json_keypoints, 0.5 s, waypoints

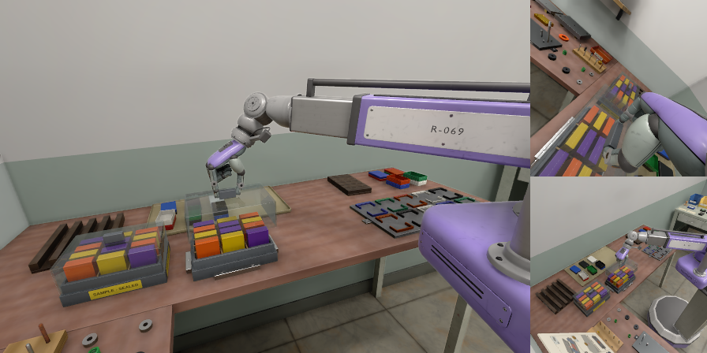R 299 615 196, 0 0 -100, -29 96 0, 20, tips 15 16 122, 15 69 123, 7 33 70, -8 29 64, -17 31 57. Base. Camera -303 494 441, 95 2 -33, 1 -100 -5
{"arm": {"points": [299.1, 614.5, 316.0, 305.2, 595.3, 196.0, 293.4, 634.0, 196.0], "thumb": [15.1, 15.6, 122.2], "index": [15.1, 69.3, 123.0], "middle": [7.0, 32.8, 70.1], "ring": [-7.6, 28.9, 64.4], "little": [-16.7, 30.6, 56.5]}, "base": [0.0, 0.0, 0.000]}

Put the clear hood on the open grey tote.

{"arm": {"points": [299.1, 618.0, 278.7, 303.1, 606.2, 158.7, 295.7, 630.1, 158.7], "thumb": [16.3, 32.4, 119.0], "index": [17.1, 53.4, 120.1], "middle": [6.9, 32.4, 70.5], "ring": [-7.9, 28.7, 63.5], "little": [-16.6, 30.9, 57.7]}, "base": [0.1, 0.0, 0.000]}
